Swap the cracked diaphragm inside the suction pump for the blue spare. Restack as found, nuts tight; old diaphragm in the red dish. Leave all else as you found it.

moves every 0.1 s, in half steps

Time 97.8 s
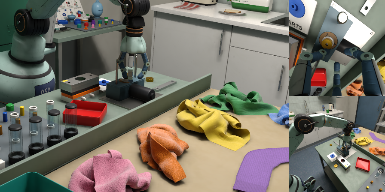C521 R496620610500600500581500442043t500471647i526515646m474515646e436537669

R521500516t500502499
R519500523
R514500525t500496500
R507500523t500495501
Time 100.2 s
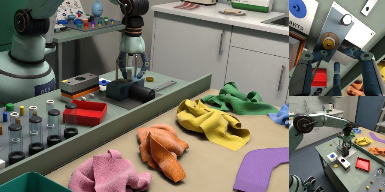C521 R496620611500600500581500442040t500476645i526515646m474515646e435536669

R517500506t500496501
R518500513t500494501
R517500517t500493501
R513500523t500493502
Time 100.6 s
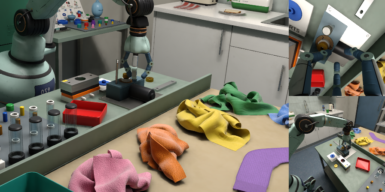C521 R500620613500600500581500442041t500475645i526515646m474515646e437537670

R507500523t500492502
R500502523t500491503
R493502522t500490503
R487500516t500489503
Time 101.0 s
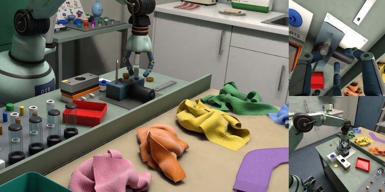C521 R501620618500600500581500442042t500473646i526515646m474515646e437535673

R481500507t500490502
R478502500t500491502
R476502492
R477500483t500497501
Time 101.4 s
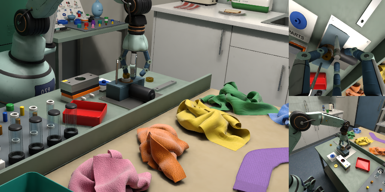C521 R498620619500600500581500441048t500464648i526515646m474515646e434533674

R481500477t500502500
R486500475t500505499
R491500476t500507499
R498500477t500509498
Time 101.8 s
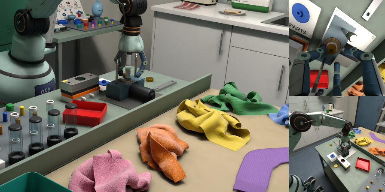C521 R494620614500600500581500441049t500462648i526515646m474515646e433533672

R506500481t500509498
R512500487t500508498
R515500494t500507498
R519500499
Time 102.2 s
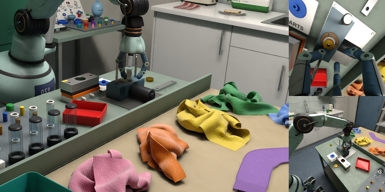C521 R495620611500600500581500442045t500469647i526515646m474515646e435536669

R520500507t500505499
R521500516
R519500523t500500501
R516500524t500496501
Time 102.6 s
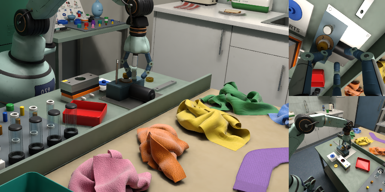C521 R499620612500600500581500442040t500476645i526515646m474515646e437537670

R509500524t500494502
R502500523t500493502
R493502520t500492502
R487502516t500491502
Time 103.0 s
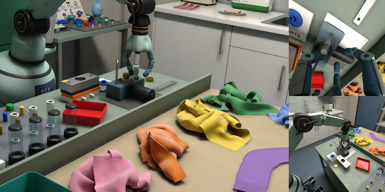C521 R501620617500600500581500442040t500475645i526515646m474515646e437535673

R484502508t500491502
R478502500t500491502
R476502492t500492502
R474502482t500493502
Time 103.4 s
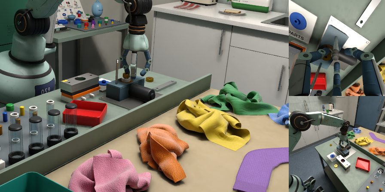C521 R498620619500600500581500441047t500466647i526515646m474515646e435533674

R480500480
R491500488t500503499
Rt500505499
Rt500507498
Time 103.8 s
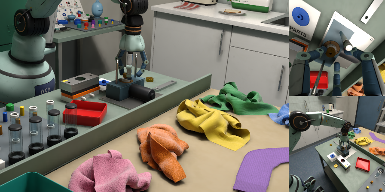C521 R495620617500600500581500441049t500462648i526515646m474515646e433532673

Rt500508498
R496500491t500509498
R487500477t500510498
R480500480t500511498
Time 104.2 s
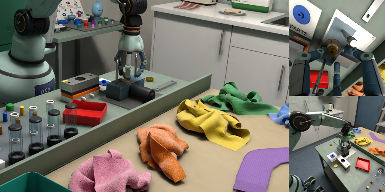C521 R493620614500600500581500441047t500466647i526515646m474515646e433533672

R476500505t500510498
R488500530t500504499
R515500546t500498500
R534500534t500496501
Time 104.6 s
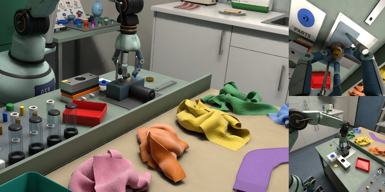C521 R492620619500600500581500442041t500474645i526515646m474515646e431529675

R536500504t500496501
R515500473
R483500449
R462500457
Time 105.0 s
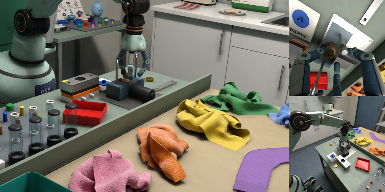C521 R494620616500600500581501441049t500463648i526515646m474515646e434533673

R464502490t500508498
R487500528t500504499
R517498549t500501500
R535500536
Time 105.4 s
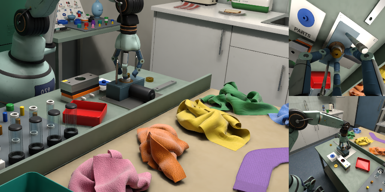C521 R492620619500600500581500441044t500471646i526515646m474515646e431529675

R536502504
R515502471t500499500
R481500449
R463500458t500504499
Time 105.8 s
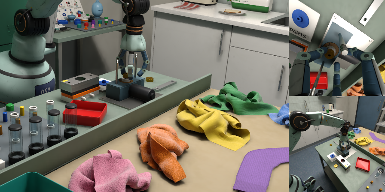C521 R494620616500600500581500441049t500463648i526515646m474515646e434533673

R464502490t500508498
R487500528t500504499
R517498549t500501500
R535500536
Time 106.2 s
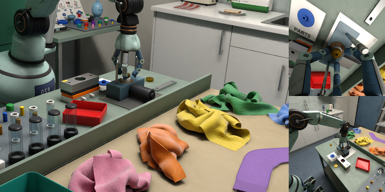C521 R492620619500600500581500441044t500471646i526515646m474515646e431529675

R536500504
R515500471t500499500
R483500449
R463500458
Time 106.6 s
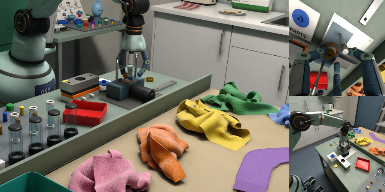C521 R495620618500600500581501441049t500463648i526515646m474515646e434533673

R467502491t500509498
R487500528
R515498550t500501500
R535500536
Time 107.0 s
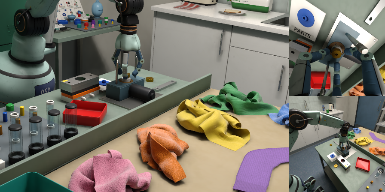C521 R492620620500600500581500441044t500471646i526515646m474515646e431529675

R537500501
R515500471
R481502449
R463500458
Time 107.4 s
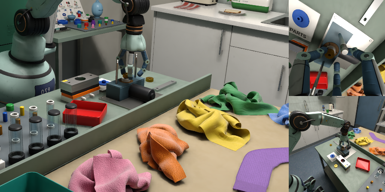C521 R494620616500600500581501441049t500463648i526515646m474515646e434533673

R467502491t500509498
R481502522
R498500533t500501500
R505500526
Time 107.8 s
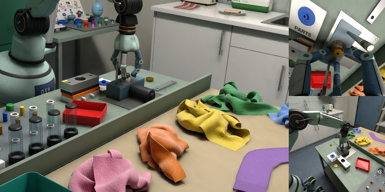C521 R490621618500600500581500441043t500471646i526515646m474515646e431529675

Rt500499500
R501500502t500499500
Rt500505500i496497500m505497500
Rt500511500i491494500m510494500
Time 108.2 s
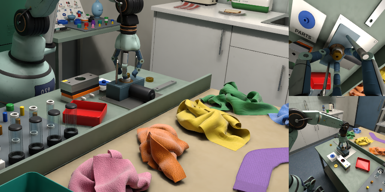C521 R491621619500600500581500441043t500471646i526515646m475515646e431529676

Rt500511500i490494500m510494500
Rt500510500i490494500m509495500
Rt500502499i496498498m504498498
Rt500505497i493496496m507496496
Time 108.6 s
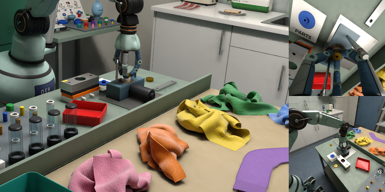C521 R491621619500600500581500441023t500481647i517510647m484509647e431529676

Rt500508496i489494494m511494494
Rt500507497i492496496m508495496
Rt500505498i494497497m506497497
hold
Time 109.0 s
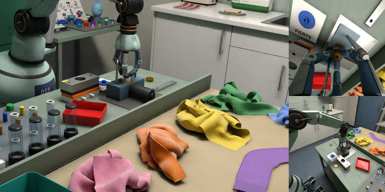C521 R491621619500600500581500441021t500482646i517509646m485509646e431529676

hold
R500498500m505496497
R500496500
R500496500
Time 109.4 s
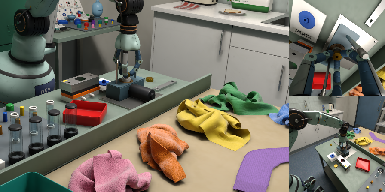C521 R491620619500600500581500441022t500482646i517510646m485509646e431529676

hold
hold
R500488500
R500472500
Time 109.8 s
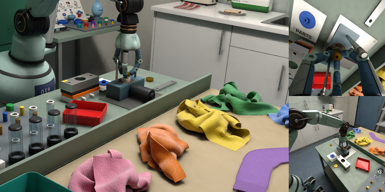C521 R491619619500600500581500441022t500482646i517510646m484509646e430528676

R501450504
R505430509
R517416523
R530416540t500506498i492495497m507495497
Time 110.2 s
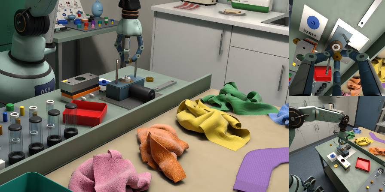C521 R492607621500600500581500441022t500482646i517510646m484509646e428526679

R546444560t500507497i491495496m508495496
R557480572i491494496m509494496
R558522574
R552554570
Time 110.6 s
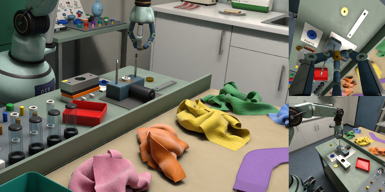C521 R504600636500600500581500441021t500482646i517509646m485509646e432525684

R543578558
R537592546
R527600532
R519600523
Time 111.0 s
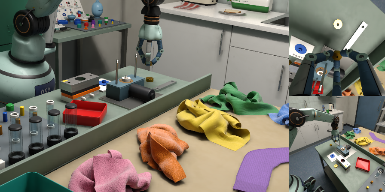C521 R511616646500600500581500441021t500482646i517509646m485509646e438530686

R509594514
R505584509
R501560504
R500534500
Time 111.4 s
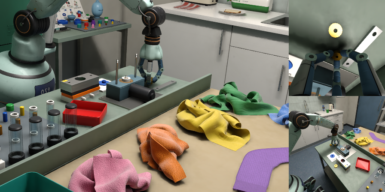C521 R513637649500600500581500441021t500482646i517509646m485509646e444535684

R499516498i492496497m506496497
Rt500505498i494497498m504497498
Ri494497497
hold
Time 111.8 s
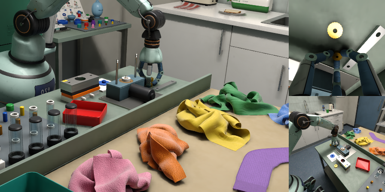C521 R513639649500600500581500441022t500482646i517510646m484509646e444536684

Rt500504498i495497498m504497498
Rt500501499i499499499m501499499
Rt500499500i501501500m499501500
Rt500497500i503502500m497502500
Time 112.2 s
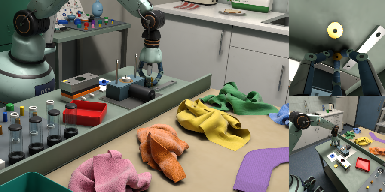C521 R513639649500600500581500441023t500481646i518510646m483509646e444536684

R500496500t500496500i504502500m496502500
R500484500t500496500
R500466500m497502500
R498448501t500498501i501501501
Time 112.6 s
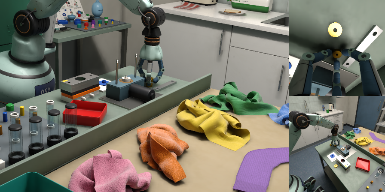C521 R513635649500600500581500441032t500476646i521512646m480511646e443534684

R498438501t500498501m498501501
R500442500
R500454500
R500474500
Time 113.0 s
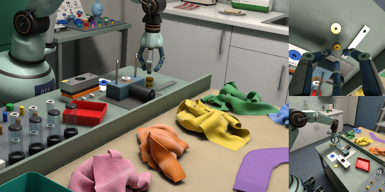C521 R513623649500600500581500441035t500475647i522513647m478513647e440531686

R500492500
hold
hold
Rt500499500i501501500m500501500
Rt500492502i507504502m493504502
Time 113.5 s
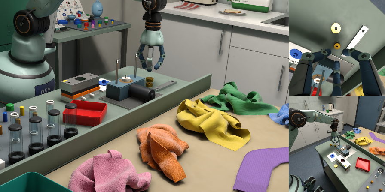C521 R513622649500600500581500441036t500474647i522513647m478513647e439530686

Rt500474505i523513505m477513505
Rt500458503i539522502m461522502
Rt500453498i541524498m459524498
Ri530517495m470517495
